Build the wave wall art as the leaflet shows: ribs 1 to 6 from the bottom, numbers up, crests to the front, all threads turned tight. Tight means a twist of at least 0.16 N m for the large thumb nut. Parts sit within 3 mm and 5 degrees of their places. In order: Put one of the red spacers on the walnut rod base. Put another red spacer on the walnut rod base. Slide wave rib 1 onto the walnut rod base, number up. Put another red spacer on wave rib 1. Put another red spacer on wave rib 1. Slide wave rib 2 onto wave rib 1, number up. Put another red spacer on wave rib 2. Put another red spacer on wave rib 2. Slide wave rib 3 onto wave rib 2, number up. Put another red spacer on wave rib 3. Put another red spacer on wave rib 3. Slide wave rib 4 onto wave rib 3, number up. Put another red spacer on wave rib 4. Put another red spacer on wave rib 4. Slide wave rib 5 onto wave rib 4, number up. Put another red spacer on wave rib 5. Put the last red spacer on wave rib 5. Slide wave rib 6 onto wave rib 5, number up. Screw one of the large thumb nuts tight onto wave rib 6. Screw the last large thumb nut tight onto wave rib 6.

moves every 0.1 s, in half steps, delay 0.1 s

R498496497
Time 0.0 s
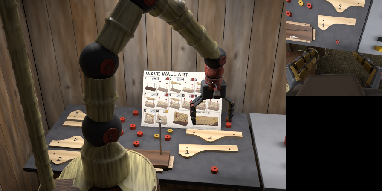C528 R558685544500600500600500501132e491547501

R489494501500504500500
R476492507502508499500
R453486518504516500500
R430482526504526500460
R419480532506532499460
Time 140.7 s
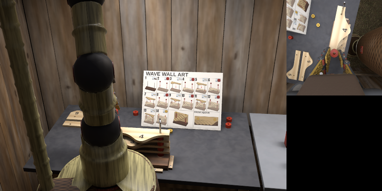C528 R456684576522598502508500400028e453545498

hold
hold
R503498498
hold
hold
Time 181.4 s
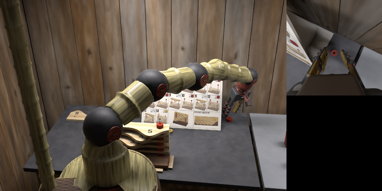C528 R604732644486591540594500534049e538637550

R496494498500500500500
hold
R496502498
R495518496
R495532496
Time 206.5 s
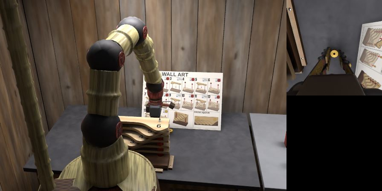C528 R503741611500600500514500599026e481590550

R506402469
R507400464
R508400461
R509402458
R508404454498498501500
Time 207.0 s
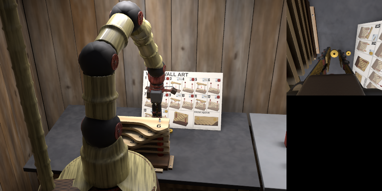C528 R505715602501600501515499599026e478572535

R508406449
R508410440
R506414434
R504422426497500499500
R499436418
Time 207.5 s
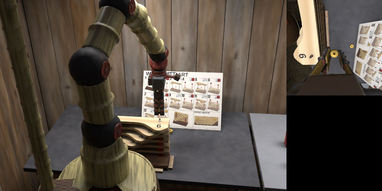C528 R507690585500600501514499599026e471555510

R496456415
R493476419
R493490439
R494496462
R499498482
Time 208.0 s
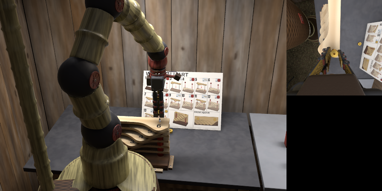C528 R505684567501600501514499599026e465550495

hold
R501498497
hold
hold
hold
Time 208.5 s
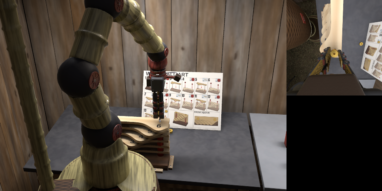C528 R505684567501600500514500599026e465550495

R500498500
R501502502
R501506502
R501506502
R502506499501498502500
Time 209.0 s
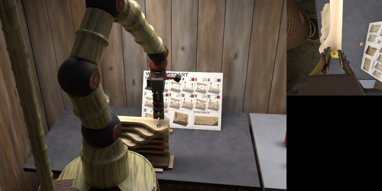C528 R506686567500600500514500599026e466551496

R501506497
R498506497500500500500
R498506497
R499506498
R499506498
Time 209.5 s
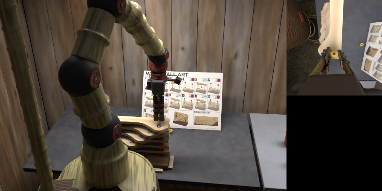C528 R506688567500600500513500599026e467551498

R499506498
R501506497
R501504497
hold
R499498498
